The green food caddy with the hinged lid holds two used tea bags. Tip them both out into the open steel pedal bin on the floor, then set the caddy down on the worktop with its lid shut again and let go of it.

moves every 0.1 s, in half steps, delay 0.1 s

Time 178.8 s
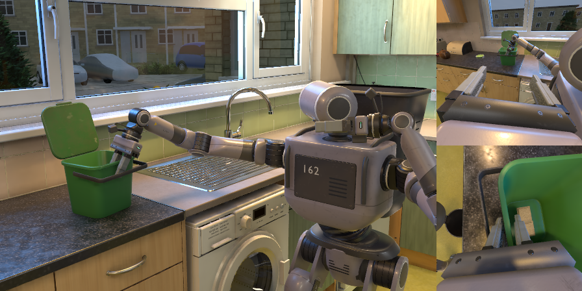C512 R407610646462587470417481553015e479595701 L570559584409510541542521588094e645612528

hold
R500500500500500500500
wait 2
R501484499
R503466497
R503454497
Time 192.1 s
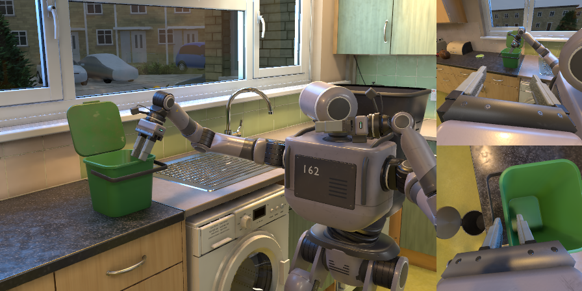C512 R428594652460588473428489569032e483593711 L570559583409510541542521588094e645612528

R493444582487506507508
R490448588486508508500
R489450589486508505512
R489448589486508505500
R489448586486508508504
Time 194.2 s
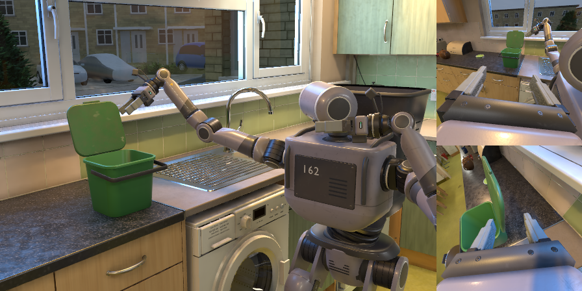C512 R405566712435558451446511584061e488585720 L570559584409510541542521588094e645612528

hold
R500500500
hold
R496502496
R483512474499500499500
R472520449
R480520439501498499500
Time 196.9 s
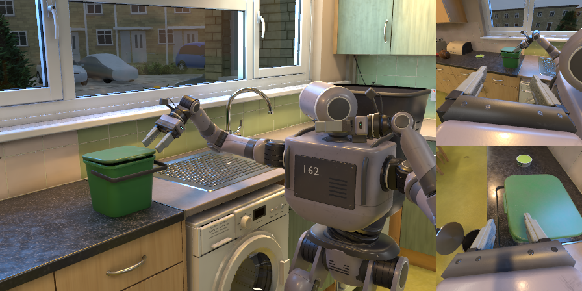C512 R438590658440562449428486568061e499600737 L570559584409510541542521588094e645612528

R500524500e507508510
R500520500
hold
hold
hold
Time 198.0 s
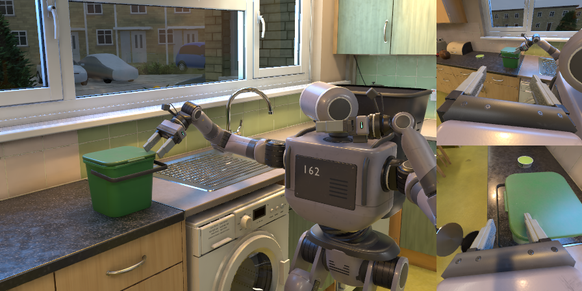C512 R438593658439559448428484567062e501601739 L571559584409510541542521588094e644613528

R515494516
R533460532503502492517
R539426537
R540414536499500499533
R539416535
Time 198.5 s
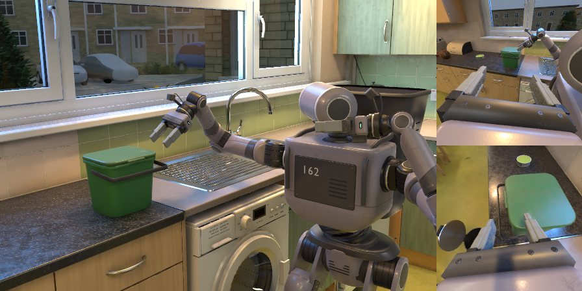C512 R445583664440561449427486567064e501601739 L570559584409510541542521588094e644613528

R535422533
R522452520
R507484507
hold
R500500500
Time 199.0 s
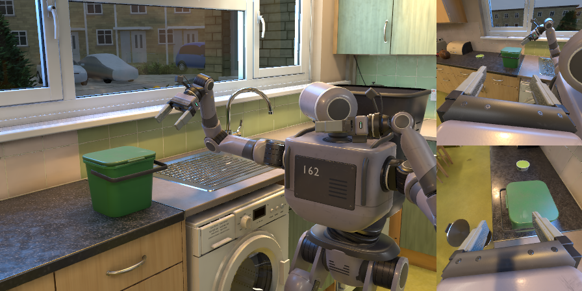C512 R451570670441562448427486567094e495598733 L570559584409510541542521588094e644612528

hold
hold
hold
hold
hold
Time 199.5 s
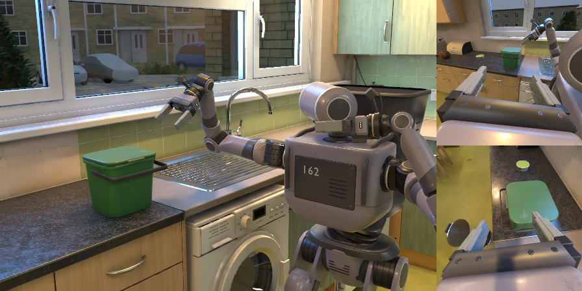C512 R451570670441562448427486567094e495598733 L570559584409510541542521588094e644612528

hold
hold
hold
hold
hold
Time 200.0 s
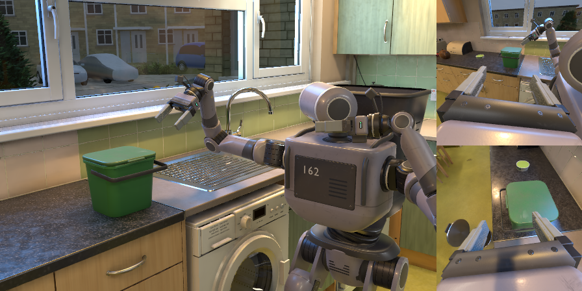C512 R451570670441562448427486567094e495598733 L570559584409510541542521588094e644612528

done
